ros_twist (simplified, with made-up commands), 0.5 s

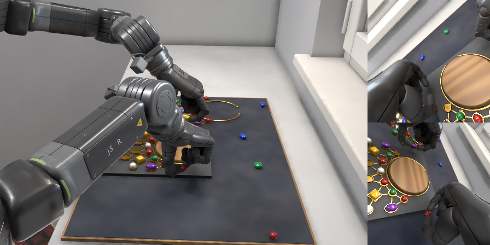R 533 -69 33, 0 0 -100, 62 78 0, 2, tips 18 34 106, 18 58 109, 6 43 66, -10 40 58, -21 40 53. L 530 113 43, 0 0 -100, -100 6 0, 6, tips 18 -32 106, 18 -63 107, 7 -43 74, -10 -40 65, -21 -39 59. Base. Camera 556 -702 491, -3 88 -48, 100 4 1

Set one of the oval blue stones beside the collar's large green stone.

right_twist: {linear: {x: -0.180, y: 0.141, z: 0.000}, angular: {x: 0.00, y: 0.00, z: -0.15}}
right_gripper: {position: 0.000}
right_thumb: {thumb_x: 0.000, thumb_y: 0.000, thumb_z: 0.000}
right_index: {index_x: 0.000, index_y: 0.000, index_z: 0.000}
right_middle: {middle_x: 0.000, middle_y: 0.002, middle_z: -0.004}
right_ring: {ring_x: -0.001, ring_y: 0.004, ring_z: -0.003}
right_little: {little_x: -0.001, little_y: 0.003, little_z: -0.003}
left_twist: {linear: {x: 0.188, y: -0.005, z: -0.030}, angular: {x: 0.00, y: 0.00, z: 1.02}}
left_gripper: {position: 0.007}
left_thumb: {thumb_x: 0.000, thumb_y: 0.000, thumb_z: 0.000}
left_index: {index_x: 0.000, index_y: 0.000, index_z: 0.000}
left_middle: {middle_x: 0.000, middle_y: 0.000, middle_z: 0.000}
left_ring: {ring_x: 0.000, ring_y: 0.000, ring_z: 0.002}
left_little: {little_x: 0.000, little_y: 0.000, little_z: 0.000}
cmd_vel: {linear: {x: 0.000, y: 0.000}, angular: {z: 0.000}}
